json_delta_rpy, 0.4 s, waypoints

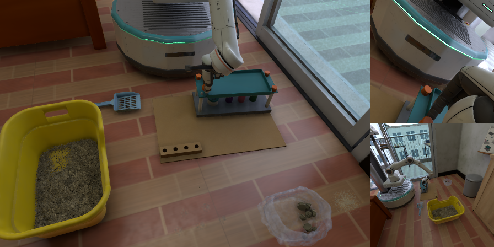R 540 81 183, -5 1 -100, -99 9 5, 7, tips 21 47 176, 22 88 178, 9 63 94, -14 59 84, -31 57 76. Base. Camera 1289 -137 895, -61 11 -78, 13 99 4

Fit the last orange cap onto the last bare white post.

{"arm": {"position": {"x": -0.8, "y": -2.3, "z": -1.9}, "rotation": {"roll": 0.1, "pitch": 0.0, "yaw": -0.2}, "grip": 0.00, "thumb": {"thumb_x": 0.2, "thumb_y": 2.8, "thumb_z": -0.8}, "index": {"index_x": 0.1, "index_y": -3.0, "index_z": -0.9}, "middle": {"middle_x": -0.1, "middle_y": 0.0, "middle_z": -0.2}, "ring": {"ring_x": -0.3, "ring_y": -0.2, "ring_z": 0.1}, "little": {"little_x": 0.5, "little_y": 0.0, "little_z": 0.0}}, "base": {"forward": 0.1, "left": 0.0, "turn_left": 0.0}}
